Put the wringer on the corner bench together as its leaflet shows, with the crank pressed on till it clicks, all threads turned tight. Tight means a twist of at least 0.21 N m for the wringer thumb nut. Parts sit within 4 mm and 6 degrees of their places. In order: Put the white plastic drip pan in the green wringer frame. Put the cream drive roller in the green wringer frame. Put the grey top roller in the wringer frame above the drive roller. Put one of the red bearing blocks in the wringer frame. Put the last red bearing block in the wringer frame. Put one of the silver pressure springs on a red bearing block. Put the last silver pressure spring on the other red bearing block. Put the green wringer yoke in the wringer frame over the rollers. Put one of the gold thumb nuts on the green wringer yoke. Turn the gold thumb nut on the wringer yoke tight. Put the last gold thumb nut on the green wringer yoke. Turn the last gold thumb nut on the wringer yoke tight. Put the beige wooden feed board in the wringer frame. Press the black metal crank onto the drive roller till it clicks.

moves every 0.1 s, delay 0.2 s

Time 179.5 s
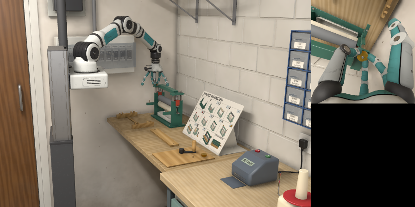C514 R501624899500600500513500599022t500481645i589471645m514511645r495519645l410471644e450517821

R500498498r498500500
Rt500500499m499501499r498500499
Rt500498499m500502499r497501499
Rt500494500i506498497m501506500r494504500l495498497
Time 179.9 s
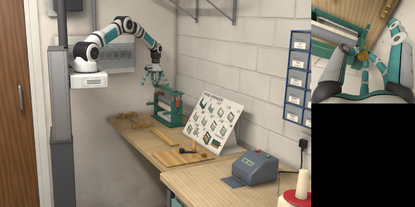C514 R501624899500600500513500599026t500479646i589471645m517513646r494521646l409471644e450517821

Rt500493501i512496493m501509501r491503501l488496492
Rt500496501i513496492m500508501r493501501l484495489
Ri513496492m499504501
Ri510497493r498499500l491497493
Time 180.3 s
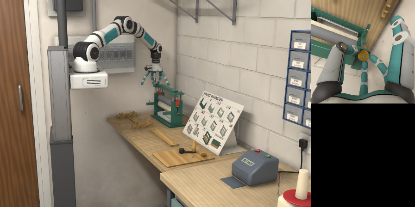C514 R501624899500600500513500599037t500473646i596468641m517519646r487524646l402468640e450517821

Ri508497494l493498495
Ri507498494l495498496
hold
R499498498t500499500m501501500r499501500l499499499
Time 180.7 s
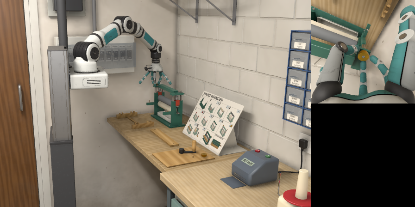C514 R501624899500600500513500599039t500473646i609465633m516522647r484523646l389464631e450517821

R500491495t500498500m501502500
R501484490500501500500
R503484476
R505491461500501500500
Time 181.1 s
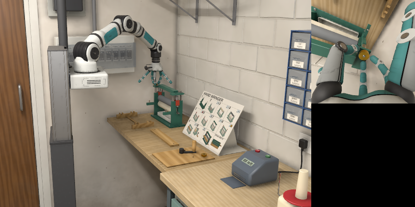C514 R501622898500600500513500599041t500471646i613464629m517523647r484523646l387463629e450516821

R507498452500501500500
R508503447500502500500
R508506445
R508507446500501500500
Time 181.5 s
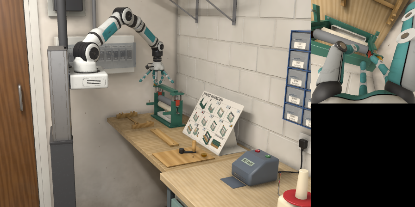C514 R504620880500600501515499599042t500471646i613464629m517524647r484523646l387463629e450504813

R508507446500502500500
R508507445499502500500
R508507445499502500500
R509507446
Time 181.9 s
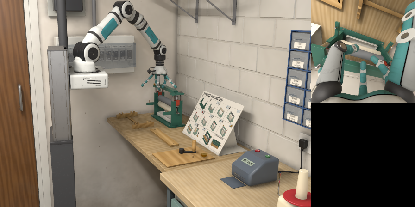C514 R508623857500600501518499598042t500471646i613464629m517524647r484523646l387463629e452495802

R510507446500501500500
R510508446499502500500
R510509447499502500500
R511510447
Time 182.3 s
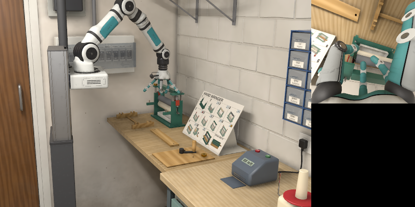C514 R513627833500600501520499598042t500471646i613464629m517524647r484523646l387463629e456491792

R512510447500502500500
R513511448
R514512448499502499500
R514512448499502499500
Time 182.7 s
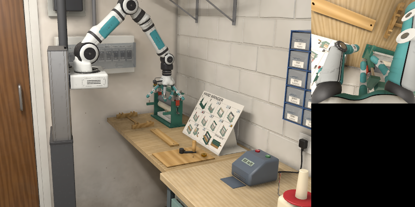C514 R519632810499600501523499597042t500471646i613464629m517524647r484523646l387463629e461490782

R515513449499502500500
R517513449
R518514450500501499500
R517515450500502499500
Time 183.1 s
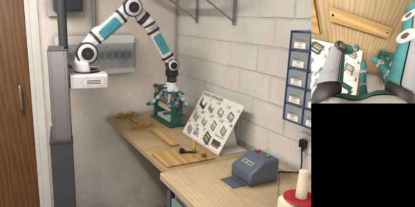C514 R526638787499600501525500597042t500471646i613464629m517524647r484523646l387463629e467492772

R518515450499502500500
R519515451499502500500
R520516452
R520517453500502499500
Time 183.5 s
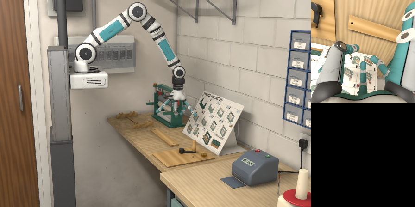C514 R535645765500600501528500596042t500471646i613464629m517524647r484523646l387463629e475498761

R521517453
R522517453499502499500
R521518454499502500500
R521518454
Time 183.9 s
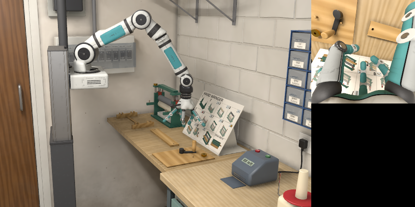C514 R545653744500600501530499595042t500471646i613464629m517524647r484523646l387463629e482508749

R522517454500502499500
R522517454
R520517456499502499500
R518517460
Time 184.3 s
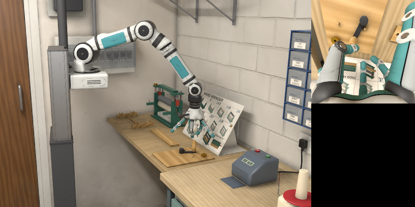C514 R555661723500600501533499595042t500471646i613464629m517524647r484523646l387463629e487521738

R516516466
R512514473500501499500
R508513482
R505512489
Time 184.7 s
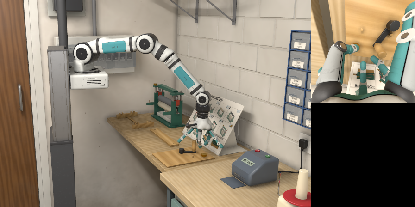C514 R563669706500600501534499594042t500471646i613464629m517524647r484523646l387463629e489538729

R502508495499500500500
hold
hold
hold
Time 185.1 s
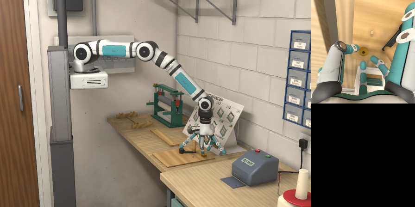C514 R565674702500600500535500594042t500471646i613464629m517524647r484523646l387463629e489547726

hold
hold
R499499501
R499499502
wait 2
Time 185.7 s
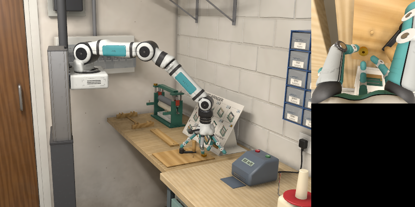C514 R565674702500600500535500594042t500471646i613464629m517524647r484523646l387463629e490547726

R499506501
R499514502
R499515502
R500510500
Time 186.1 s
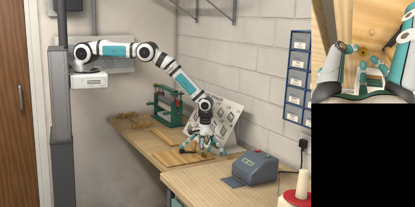C514 R565676703500600500535500594042t500471646i613464629m517524647r484523646l387463629e490548727

R499505500
hold
hold
Rt500501500m499498500r500499500
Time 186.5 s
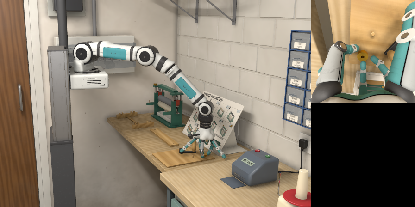C514 R566680703500600500535500594042t500471646i613464629m517524647r484523646l387463629e490553727

Rt500505500m497496500r502496500
hold
Rt500505500m497496500
Rt500505500m497496500r503496500
Rt500505500m497496500
Rt500505500m497496500r503497500
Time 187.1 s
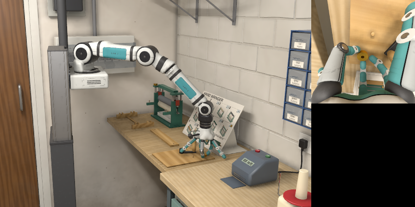C514 R566680703500600500535500594033t500476646i613464629m515520647r485520646l387463629e490553727

Rt500499500m496495500r503496500
Rt500503499m498498499r501498499
Rt500507496i497501503m496495496r503495497l502501502
Rt500512494i494502505m495493495r505494496l505502505
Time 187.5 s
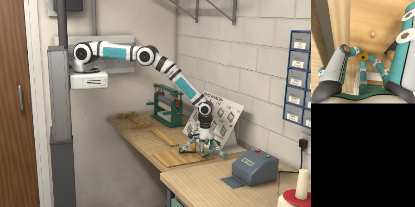C514 R566680703500600500535500594027t500479647i613464629m512517648r487518647l387463629e490553727

Rt500512494m495493495r505493496l507503506
R499498500i494502505m495493496r505492496l507502506
R499493500i494502505l506502505
R499487501i494502505m495492496l506502505
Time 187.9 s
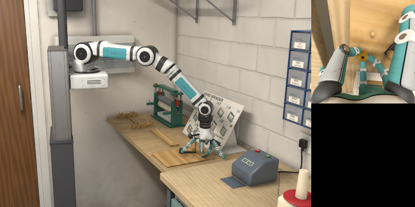C514 R566680703500600500535500594024t500480646i608465634m511516646r488517646l391465633e490553727

R499484501i494502504
R499485500i494502504
R499490500i494502504r504491495l502501501
Ri494502504
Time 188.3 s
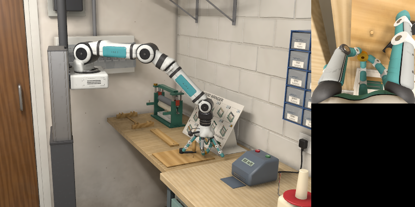C514 R566676703500600500535500594024t500480646i601467639m511516647r488517646l398467639e490549727

hold
Ri498501501l504501502
R498497501l505501503
R498489502l506501503
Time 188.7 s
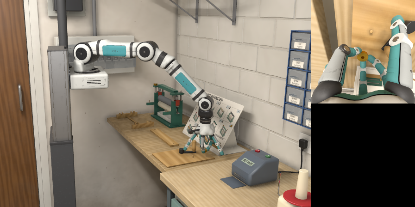C514 R566674703500600500535500594024t500480646i595469643m511516647r488517646l401468640e490547727

R498478504i499500500l505501502
R497468513500499500500
R495464524500498500500i497500501l504502502
R494465535500497500500i497501501m496492496
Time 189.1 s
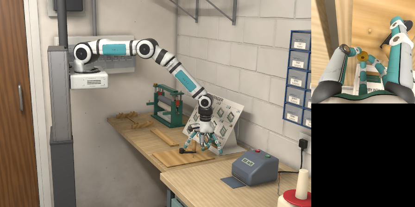C514 R565670704500600500535500594024t500480646i594470643m511516647r488517646l407469643e489542727

R492469543500496500500
R491471547500495500500
R491473548501495500500
R492474548501496500500
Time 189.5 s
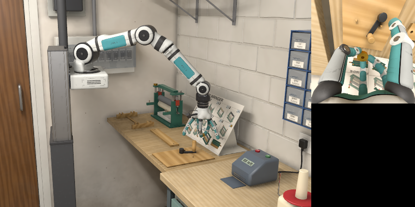C514 R563655718501600500530500595024t500480646i590471645m511515647r488517646l410471645e487525735

R492474547500496501500
R491474548500495501500
R491476549501495500500
R491477549501496500500
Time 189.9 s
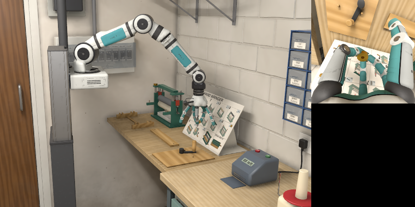C514 R560644739501600500524500597024t500480646i590471645m511515647r488517646l411471645e484512746

R491478549501496500500
R492479549500495500500
R492480549500495500500
R491482550501496500500
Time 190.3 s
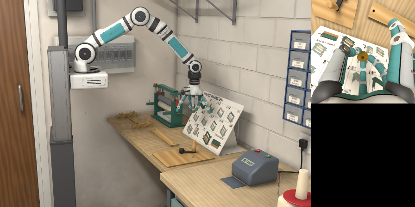C514 R556634762501600500517499599024t500480646i590471645m511515647r488517646l411471645e478503757

R490483551501496500500
R491484551501495500500
R491486551501495500500
R492488551500495500500
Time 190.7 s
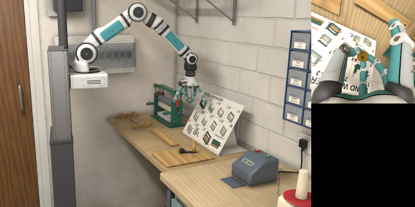C514 R552626784501600500510499599024t500480646i590471645m511515647r488517646l411471645e474498768

R491489551500496500500
R491490552501496500500
R491490551501495500500
R491491548501496500500i499500501r503491496
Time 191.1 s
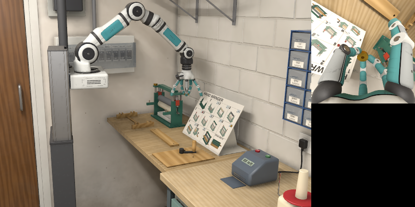C514 R548621808501600500503500600024t500480646i590471645m511515647r488517646l411471645e470498778

R492492544501496500500
R493495537500496500500
R495498530
R496503521501498500500
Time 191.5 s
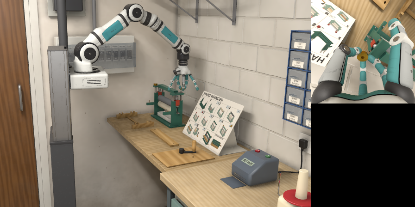C514 R544617830501600501496499600024t500480646i590471645m511515647r487516646l411471645e468500788

R497505512
R498503504
hold
R499499499
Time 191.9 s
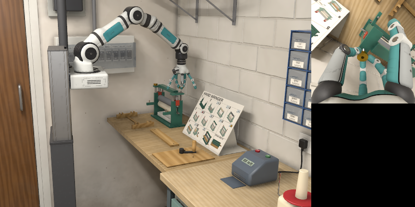C514 R543618841501600501493499600024t500480646i589471646m511515647r487516646l411471645e468503793

hold
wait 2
R499499497
hold
hold
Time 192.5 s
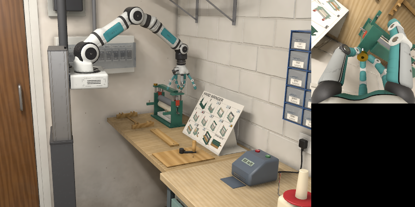C514 R543619841501600501493499600024t500480646i589471646m511515647r487516646l411471645e468504793

R499498498
hold
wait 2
R500499499499500501500
R500500499
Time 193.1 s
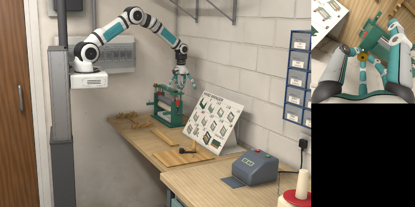C514 R543619841501600501493499600024t500480646i589471646m511515647r487516646l411471645e468503793

R499502499
R498502499
R499502499
R499503499
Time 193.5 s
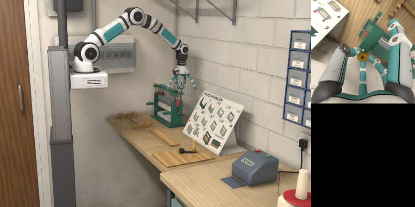C514 R543619841500600500493500600024t500480646i589471646m511515647r487516646l411471645e468505793

R499503498
R499503498
R499504498
R499504498
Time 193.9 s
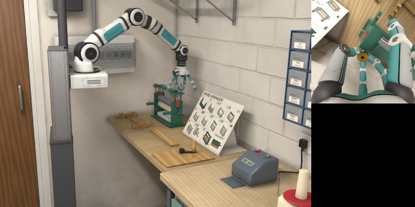C514 R543621841500600500493500600024t500480646i589471646m511515647r487516646l411471645e469505794

R499503498
R499502498t499511495m498491496
hold
hold
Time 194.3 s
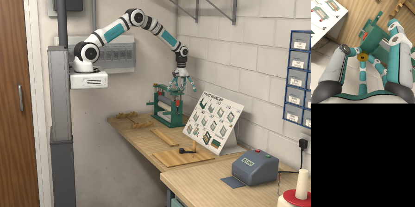C514 R543623841500600500493500600024t500480646i589471646m510516646r487516646l411471645e469506794

Rt499508496m499493497r503493496
Rt500503499m500497499r501498499
R499498498t500499500m500501500r499500500
R499497498
Rt500499500m501500500r499500500
Rt500502499i524492484m501497499r502499499l476492484
Rt500506498i521493486m499494498r504496498l479493486
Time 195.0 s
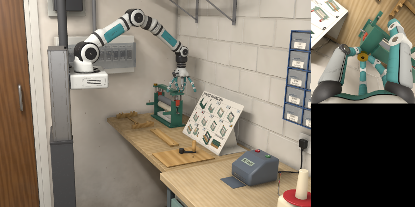C514 R543623841500600500493500600027t500479647i589471646m510518647r486518647l411471645e469506794

Rt500507497i510497493m498493497r505494497l490497494
Rt500507497i495502503m497492497l505501503
R499498499500504500500t500507496i494502505m496492496r504493496l506502505
R499498498500522500500t500508496i494502504l506502504
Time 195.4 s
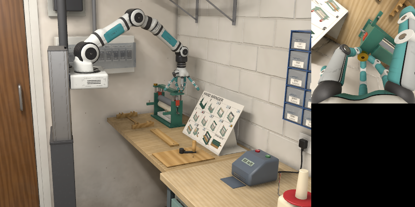C514 R543623841500600500493500600025t500480646i606466635m510517647r487518647l393466635e469506794

R499498498501541500500t500507497i494502504r504494497l506502504
R499498498501550500500t500507497i493502504r503493497l506502504
R499498498500552500500t500509496i493502504m494492495r504492496l507502504
R499498498500552500500i493502504
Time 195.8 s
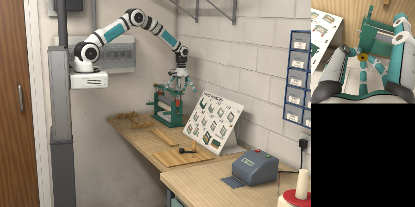C514 R543623841500600501535499594025t500481646i598468641m511516647r488518646l401468640e469506794

R499498498500552500500t500507496m494493495r503492496
R499498498501551500500t500506497i496501502m494494496r502492497l503501502
R499498498501551500500i498502501l503501501
R499498497500538500500t500503499i499501500m497497499r501496499l501500500
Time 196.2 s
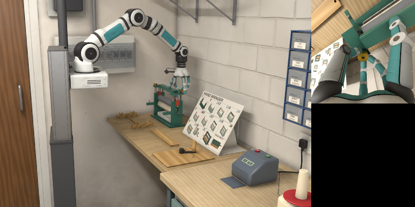C514 R543623841501600500592499540025t500481646i592469644m511517647r488519647l407470643e469506794

R499498497500517500500t500501500i501499499m501500500r500501500l498499499
R499498497500504500500t500500499
Rt500500499m500501499
R499499498500485500500t500499499i501500500r499501499
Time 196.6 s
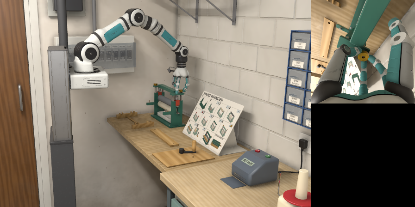C514 R543623841501600501600499496027t500480647i591470644m513517648r488520647l407470644e469506794

R499499499500464500500t500499500m500501500r498502500
R499499499500452499500t500494500i503499499m503504499r496504500l498500499
R499499499499449499500t500493500i511497493m505505499l490497493
R498498499499449500500i513496492m504504499r497502500l486496490
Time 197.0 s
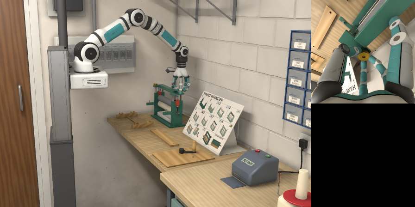C514 R543623841500600501595499531030t500479646i592469644m513520647r487521646l406469643e469506794

R499499499500448500500i513497491m502502500r498500500l486495490
R500499499500448500500t500503500i512497490m498497500r501497500l488496491
R499499498500449500500m496494500r502496500
R499499499500455499500t500504500m498496500r503496500
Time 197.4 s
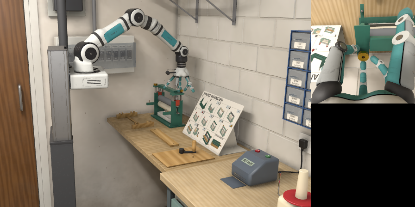C514 R543623841501600501544499590041t500472646i606465635m517524646r484523647l392465633e469506794

R499498499500475499500t500504500m497496500r503496500
R498498499500493500500t500504500m498496500r503496500
Rt500504500
R499499498t500504498i500500501m498496498r503496498l499500499
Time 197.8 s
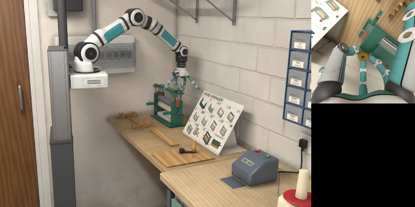C514 R543623841501600501493499600030t500477646i612464629m513519646r487519647l389464631e469506794

R499499498500507500500t500511494i498501502m495492495r507490494l502501502
R499499498500526500500t500514492i494502505m493490493r509488492l505502505
R499499498500544500500t500512493i494502505m494491494r507488492l507502506
R499499498500551500500t500514493i494502505m492490494r508486492l507502506
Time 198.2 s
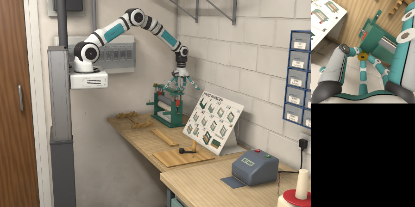C514 R543623841501600501503499600024t500480645i612464630m511516646r489518647l390464632e469506794

R499498498501552500500t500518490i494502505m489487491r509482489l506502505
R499498498501552500500t500521487i494502505m487484489r511479487
R499498498501551501500t500520487i494502504m488485489l503501502
R499498497500551501500t500519488i494502504m488486490r510480488
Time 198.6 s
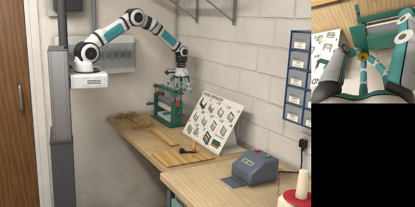C514 R543623841501600501572499569023t500481645i604466636m511516645r489518646l397467638e469506794

R499498497500550500500t500516490i495501503m490488491r508483490
R498498497500534500500t500507497i501500500m495495497r503493497
R498498497500514500500t500499500i504499498m499500500r499500500l497499498
Rm499500500r499500500
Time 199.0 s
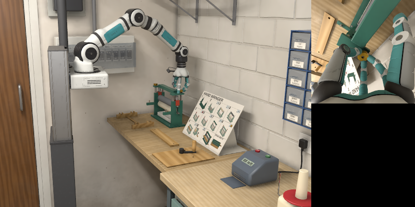C514 R543623841501600500600499502023t500481645i598468640m511516645r490518646l403468642e469506794

R499499498500498500500m499500499
R499499498500481500500t500500499m499500499r499500499
R499499498500460500500t500498499m500501499r498501499
R499499498500450500500t500495500i502499498m503504499r496504499l496499497
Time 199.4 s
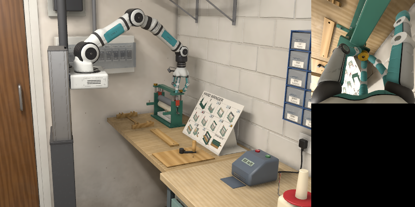C514 R543623841501600500600499501027t500479645i602467638m513517646r489520647l400468640e469506794

R499499499500448500500t500493501i506498495m504504499r496503500l494498495
R499499499500449500500t500495502i507497494m504504500r496502501l492497493
R499498499500449500500i508497494m502502501l494498495
R499498499500448499500t500502501i506498495m499498501r500498501l489497491
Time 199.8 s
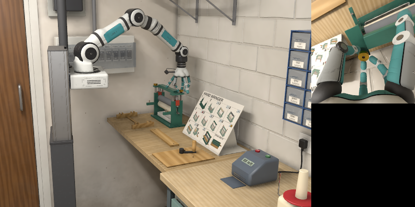C514 R543623841500600501573499569037t500474646i605466636m515522645r486522646l398467639e469506794

R499499499500448499500t500505500m496494501r502496500
R499499498499459500500t500505500m498497500r503496500
R499499498499479500500t500505500m497496500r503496500
Rt500502499m500498499r501498499
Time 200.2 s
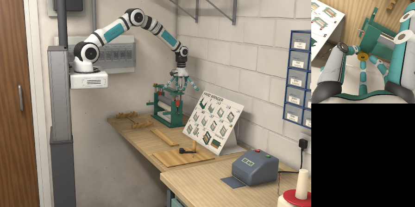C514 R543623841501600501504499600033t500476647i612464630m514520647r485520647l390465632e469506794

Rt500511494i499500501m495490495r506492495l501500501
R499499498501511500500t500517490i495502504m492486492r509487491l505501504
R499498499501532500500t500514492i492502507m493489494r508489493l508502507
R499498498500546500500t500518489i494502505m490486491r510484490
